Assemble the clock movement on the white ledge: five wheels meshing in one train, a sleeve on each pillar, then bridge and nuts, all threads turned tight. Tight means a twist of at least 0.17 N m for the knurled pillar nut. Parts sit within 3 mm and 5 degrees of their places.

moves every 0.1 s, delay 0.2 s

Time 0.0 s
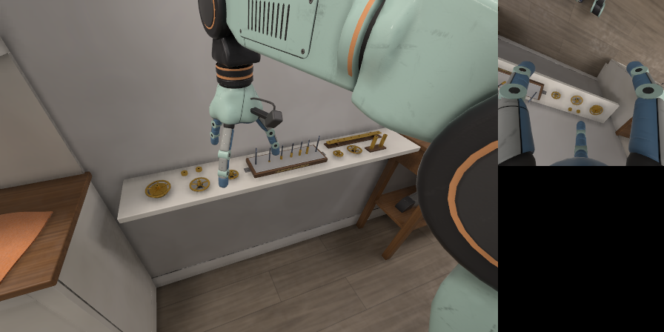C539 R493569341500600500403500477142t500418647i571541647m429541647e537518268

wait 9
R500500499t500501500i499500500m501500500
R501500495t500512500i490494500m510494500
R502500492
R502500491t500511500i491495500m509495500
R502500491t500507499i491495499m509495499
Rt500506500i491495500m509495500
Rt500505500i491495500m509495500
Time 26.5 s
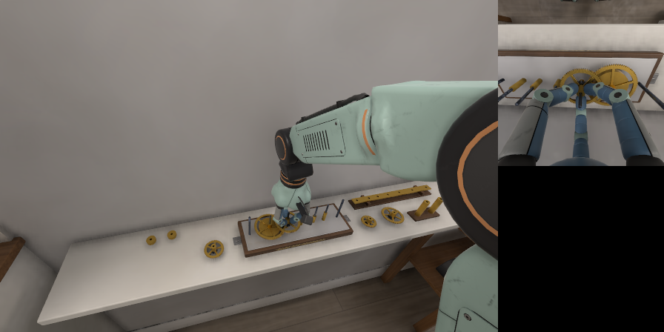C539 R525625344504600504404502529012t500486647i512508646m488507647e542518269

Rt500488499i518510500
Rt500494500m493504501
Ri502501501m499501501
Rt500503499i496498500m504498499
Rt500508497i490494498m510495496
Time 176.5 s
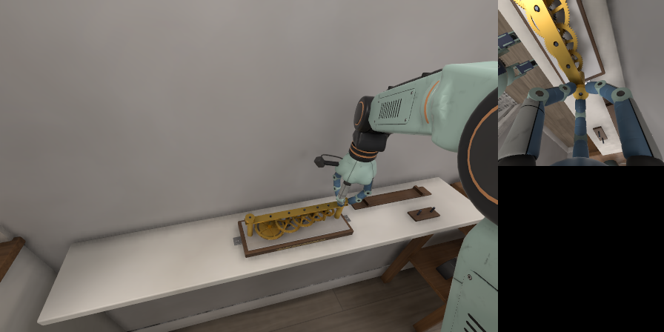C539 R565615353499600500579501561018t500483646i515507646m484508646e551520274

Rt500511495i486497494m512493494
hold
Rt500508496i489498495m509495495
Rt500503499i496499499m503498499
R502499499500497499500t500499500i501500500m499500500
R501500499500491499500t500497500i503502500m497501500
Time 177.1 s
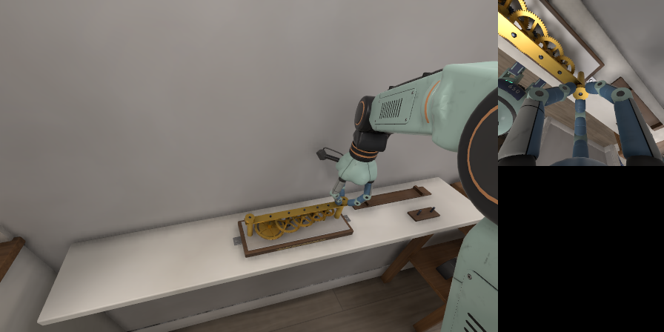C539 R565615353499600500589501546019t500482647i515507646m484508646e551520274

R501500500500482500500t500496500i504503500m496502500
R501500500500468500500
R500500500500455500500i502501500
R500500500500451501500i501501500m499501500
R500500500500450501500m500501500
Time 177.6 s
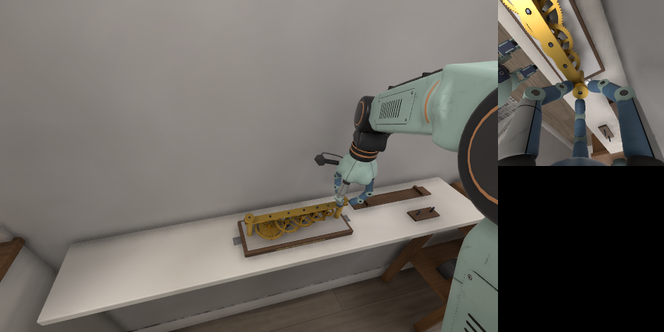C539 R565615353500600500559500581029t500477647i519510646m480510647e550520274

R500500500500449500500i501502500m500502500
R500500500500448500500
R500500500500450500500t500499500
R500501500500449500500
R500500500500449501500
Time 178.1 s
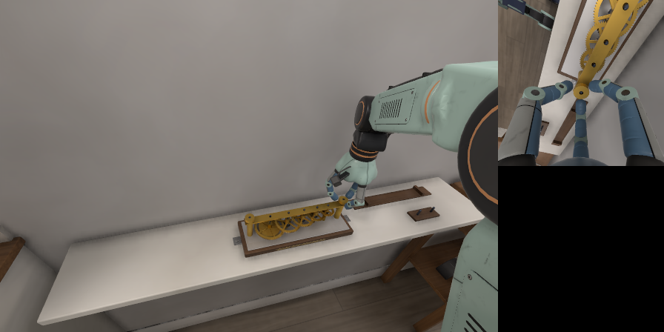C539 R565615353500600500468500595030t500477647i520511646m480512647e550520274

R500500500500450501500
R500500500500450500500
R500500500500449500500
R500500500500450500500
R500500500500450500500
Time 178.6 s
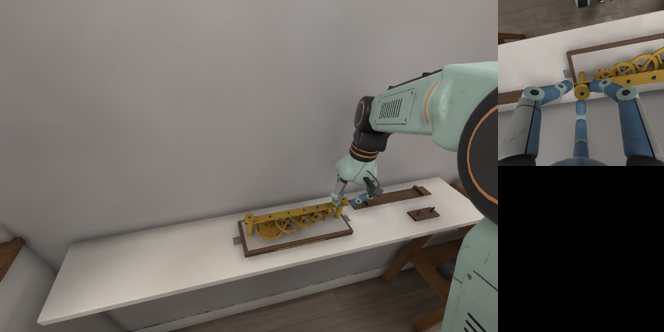C539 R565615353500600499404500527031t500476647i520512646m480512647e550520274

R499500500500449501500
R500500500500449501500
R500500500501450500500
R500500500501453500500
R500500500500470500500
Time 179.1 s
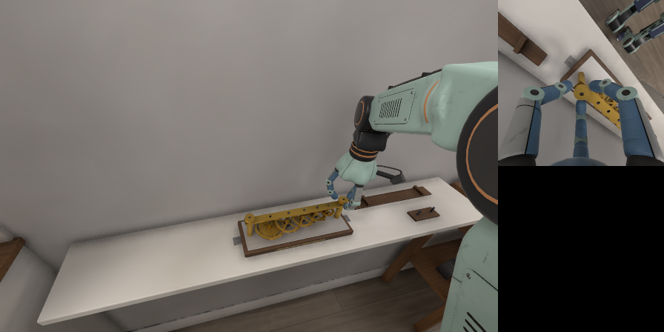C539 R565615353500600500422500438031t500476647i520512646m480512647e550520274

hold
R500500500500499500500
hold
Rt500506499i496498500m504497500
hold
Rt500506500m505497500
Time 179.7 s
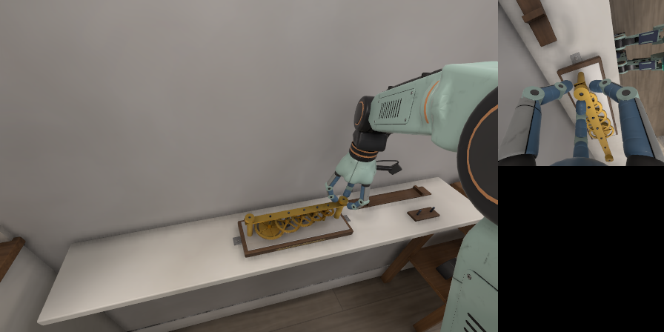C539 R565615353500600500441500419030t500477647i520511646m480511647e550520274

Rt500504500i496498500m501500500
Rt500504500i496498500
Rt500501500i499500500m502499499
Rt500504498i495497497m508495496
Rt500507496i491495495m512493494
R500500500500503500500t500508496i491494495m512493494
R500500500500522500500m511494495
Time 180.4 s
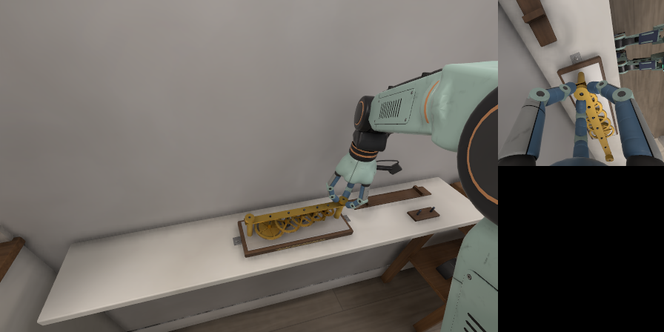C539 R565615353500600500441500419021t500483647i516510646m483510647e550520274

R500500500500542500500t500507497
R500500499500551500500i490495495m510493495
R500500500500553500500t500509496i488495494m511492494
R500500500499553500500t500510495i487494493m513491493
R500499500499553499500i486494493
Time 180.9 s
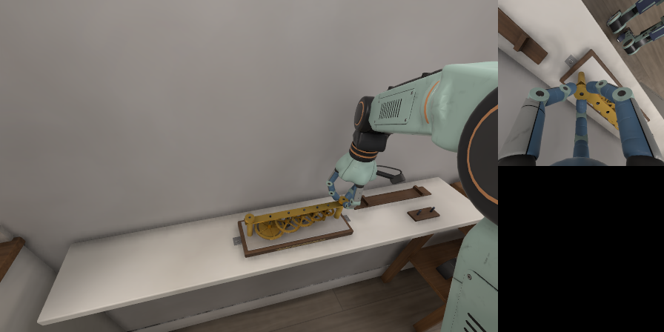C539 R565615353499600500405500469019t500484646i516508646m484510646e550520274

R500499500500553499500
R500500500500552500500
R500499500500553500500
R500499500500554499500
R500500501500553499500
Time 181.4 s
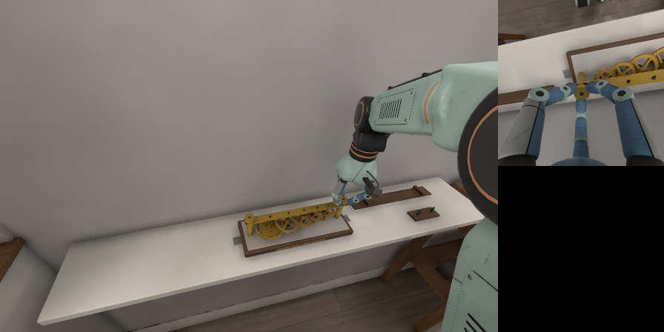C539 R565615353499600500423500563019t500484646i516508646m485509646e550520274

R500499501500553500500
R500499501500553500500
R500499501500553500500
R500499501500553500500
R501499501500553499500
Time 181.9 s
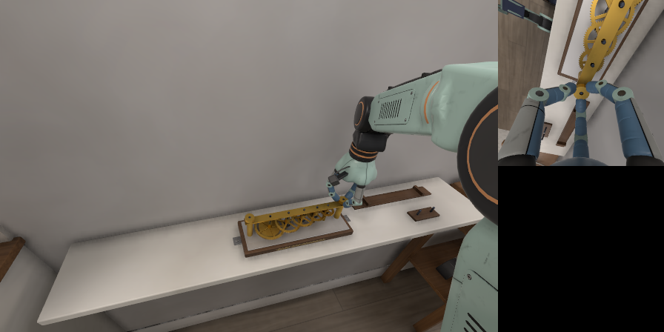C539 R565615353500600499512501599019t500483646i516508646m485508646e550520274

R501499501500553499500t500511495i486496493m512492494
R501499501500549500500
R501499501500531500500
hold
hold
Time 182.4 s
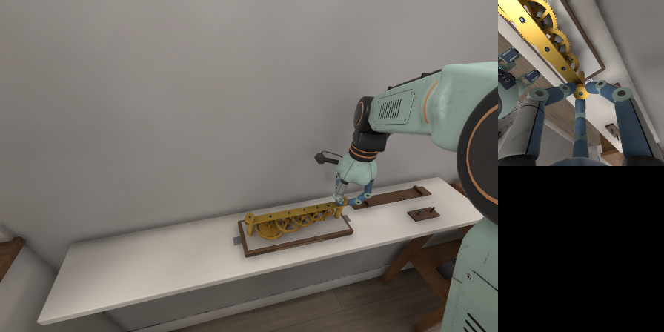C539 R565615353499600499587501549019t500483646i515508646m484508646e551520275

hold
Rt500506498i494497497m507497497
R501499500500498500500t500501500i499500500m501500500
R501499500500491500500t500498500i502501500m498501500
R501500500501482500500t500496500i503502500m496502500
R500500500501468500500i503502499
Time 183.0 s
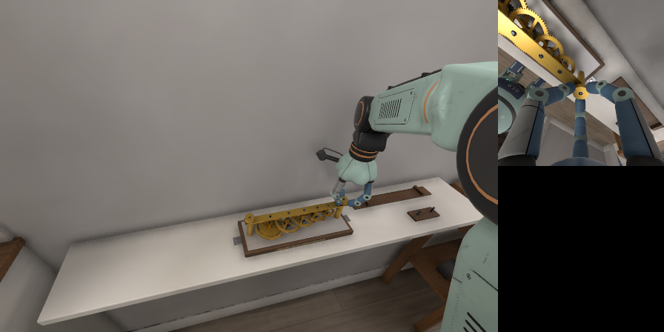C539 R565615353500600499586501550022t500481647i516509646m483508647e550520274

R500500500500455500500i503502500
R500500500500450500500t500498499i501501500m498501500
R500500500500449501500i501501501m499502500
R500500500500449501500t500499500
R500500500500450500500
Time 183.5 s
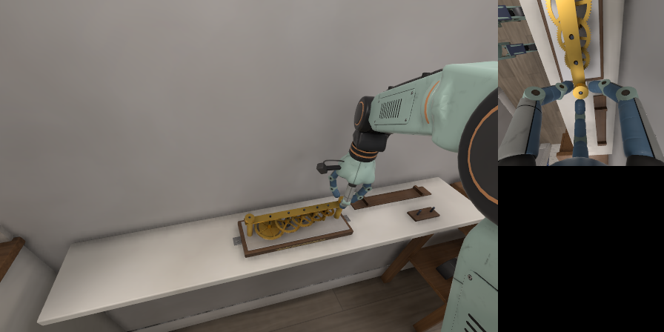C539 R565615353499600500524500597029t500477646i519511646m479510647e550520274

R500500500500449500500m500501500
R500500500500449500500
R500500500500449500500
R500500500500449500500
R500500500500449501500
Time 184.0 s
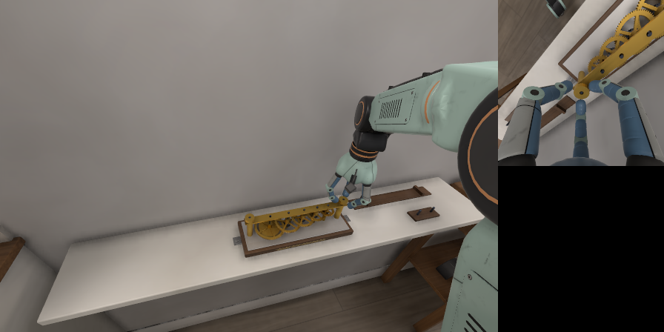C539 R565615353500600500435500576031t500477647i520511646m479512647e550520274

R500500500500450501500
R500500500500449500500
R500500500500448500500
R500500500500450500500
R500500500500450500500
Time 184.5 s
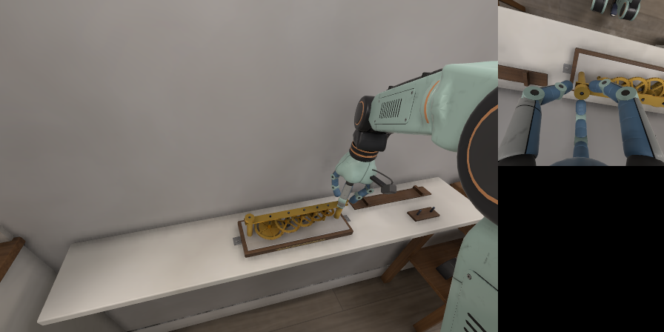C539 R565615353500600499401500490031t500477647i520511646m479512647e550520274

R500500500500450501500
R500500500500452501500
R500501499501470500500
hold
R500500500500499500500
